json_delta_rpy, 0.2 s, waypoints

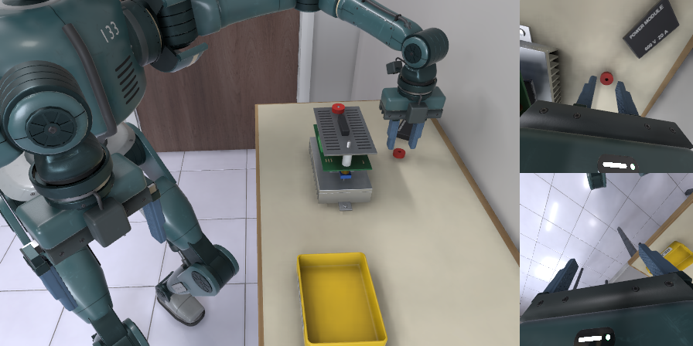R 391 -144 946, 0 0 -100, 0 100 0, 110. L 463 468 799, 1 0 -100, 74 68 0, 35. Base. Camera 710 -232 1325, -52 54 -66, 74 67 -3

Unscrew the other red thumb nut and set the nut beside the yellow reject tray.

{"right": {"position": {"x": -0.1, "y": -0.1, "z": 0.0}}, "left": {"position": {"x": -7.0, "y": -6.0, "z": 50.0}, "rotation": {"roll": 0.0, "pitch": 0.0, "yaw": -6.5}}}
